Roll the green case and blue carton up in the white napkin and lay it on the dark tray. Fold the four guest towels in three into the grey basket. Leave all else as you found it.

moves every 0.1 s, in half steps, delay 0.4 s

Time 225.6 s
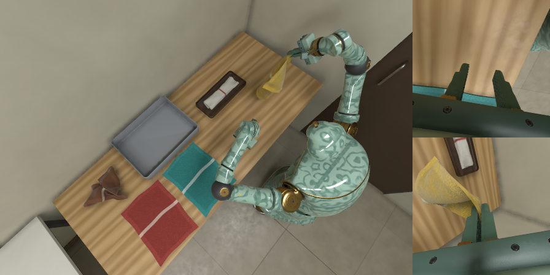C571 R589689410453577544444436552003e667696400 L541766327500600500573500432039e511727264

hold
hold
hold
hold
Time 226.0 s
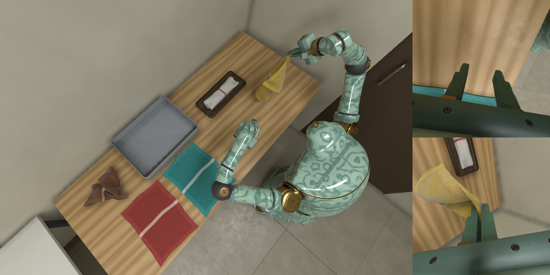C571 R589689410453577544444436552003e667696400 L541766327500600500573500432039e511727264

hold
hold
hold
hold
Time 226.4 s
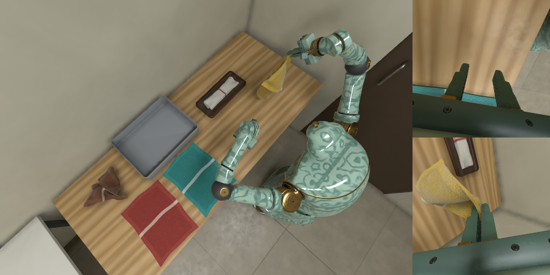C571 R589689410453577544444436552003e667696400 L541766327500600500573500432039e511727264

hold
hold
hold
hold
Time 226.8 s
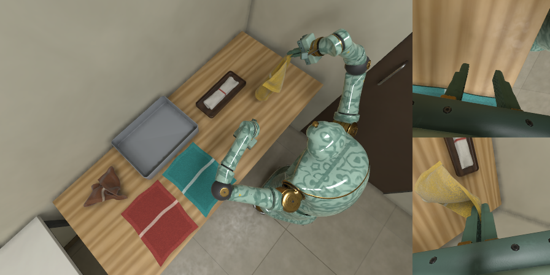C571 R589689410453577544444436552003e667696400 L541766327500600500573500432039e511727264

hold
hold
hold
hold
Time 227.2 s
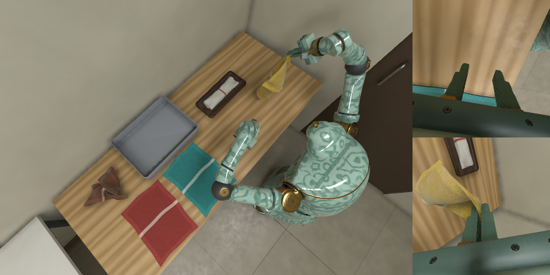C571 R589689410453577544444436552003e667696400 L541766327500600500573500432039e511727264

hold
hold
hold
hold
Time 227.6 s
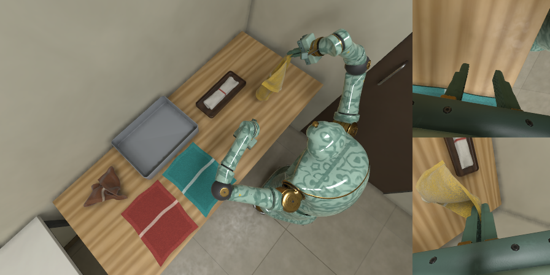C571 R589689410453577544444436552003e667696400 L541766327500600500573500432039e511727264

hold
hold
hold
hold
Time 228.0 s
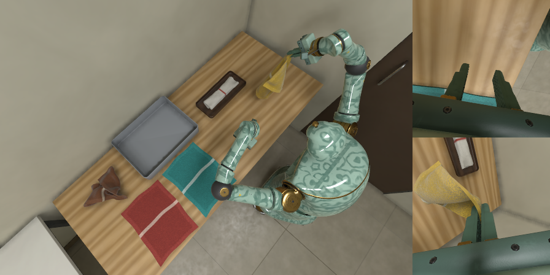C571 R589689410453577544444436552003e667696400 L541766327500600500573500432039e511727264

hold
hold
hold
hold
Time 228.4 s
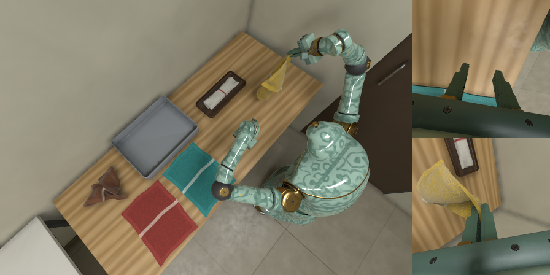C571 R589689410453577544444436552003e667696400 L541766327500600500573500432039e511727264

hold
hold
hold
hold
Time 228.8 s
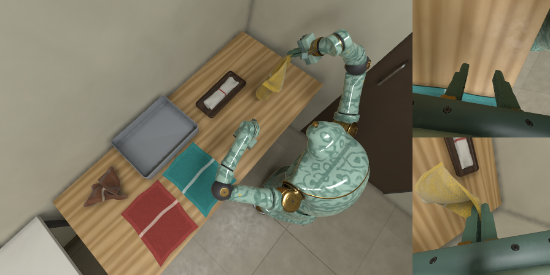C571 R589689410453577544444436552003e667696400 L541766327500600500573500432039e511727264

hold
hold
R497498495500496500500 L504492508502502494500
R495500490499492497500 L506484515504504487503
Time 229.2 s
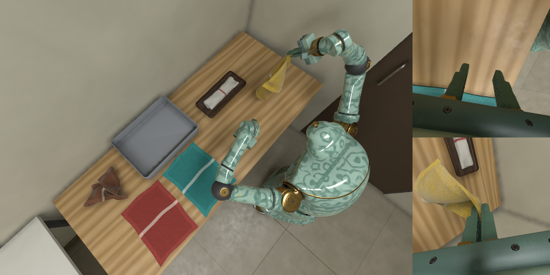C571 R589689410453577544444436552003e667696400 L541766327500600500573500432039e511727264

R492500487497486497500 L509476524506504481500
R490498484497482497500 L512472529507506477500
R489498482499480497500 L513470532509506473500
R487498481499482497500 L513468532509506473504
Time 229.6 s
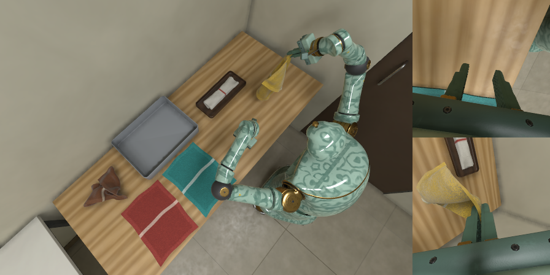C571 R589689410453577543443436551003e667696400 L541765328503600501572498431041e511727264

R487500481497480497500 L513468532509506473500
R489500482497480497500 L514466534509506473500
R489500482499480497500 L514466534511506474500
R487498481501480498500 L513466532511506474503
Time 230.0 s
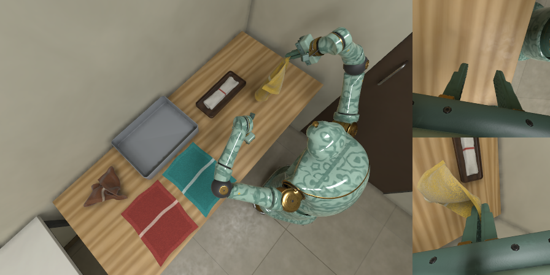C571 R586690407450579536435438544003e665696400 L543759334521598506569490428046e511728266

R487498481500478500500 L511466531511506474500
R489498482498478499500 L513468532510506476500
R491500482498480499500 L512466533511506474500
R489498482500480500500 L512466533513506475503
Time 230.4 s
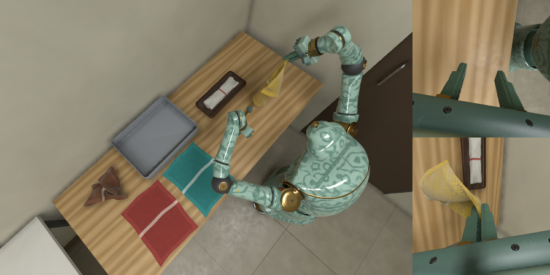C571 R584690403447580527428440536003e663696400 L546752341539591511562482424049e511730271

R487498481500480500500 L511464531513506475500
R487498481500480500500 L513464532513504475500
R487500481499480502500 L513464532513504475500
R490498480499480504500 L511464531513504475504
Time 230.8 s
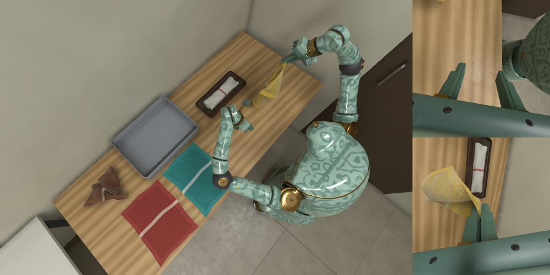C571 R581690400444581519423441525003e661697401 L548745348556581515555477419052e512732276

R489498482499480502500 L511464531513504475500
R489498482501480503500 L511462531513504475500
R489498482501480504500 L511464531513504475500
R489498482501480504500 L510462533513504475503
